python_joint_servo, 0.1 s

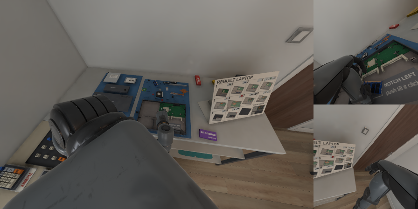R joints 59 74 -26 98 -108 88 -149, 582 -241 429, 0 0 -100, 100 0 0, 96, tips 17 -13 122, 29 106 123, 6 107 125, -18 107 121. L joints -30 22 -37 120 -54 -83 93, 347 264 36, 17 24 -96, -58 -76 -29, 21, tips 17 -20 109, 26 -71 109, 6 -44 75, -13 -40 67. Torso joints 736. Base. Head 48 55. Camera 99 53 661, 39 43 -82, 74 -68 0
right.servo_j([1.031, 1.298, -0.458, 1.713, -1.879, 1.529, -2.593])
right.gripper.move(0.096)
right.move_thumb(0.017, -0.013, 0.122)
right.move_index(0.029, 0.106, 0.123)
right.move_middle(0.006, 0.107, 0.125)
right.move_ring(-0.018, 0.107, 0.121)
left.servo_j([-0.524, 0.377, -0.639, 2.088, -0.950, -1.449, 1.626])
left.gripper.move(0.021)
left.move_thumb(0.017, -0.020, 0.109)
left.move_index(0.026, -0.071, 0.109)
left.move_middle(0.006, -0.044, 0.075)
left.move_ring(-0.013, -0.040, 0.067)
torso.move(0.736)
base.move(0.000, 0.000, 0.000)
head.move(0.829, 0.954)

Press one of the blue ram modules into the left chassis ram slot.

left.servo_j([-0.524, 0.375, -0.638, 2.099, -0.952, -1.457, 1.616])
left.gripper.move(0.020)
left.move_thumb(0.017, -0.022, 0.108)
left.move_middle(0.006, -0.044, 0.076)
left.move_ring(-0.013, -0.041, 0.067)
head.move(0.828, 0.954)
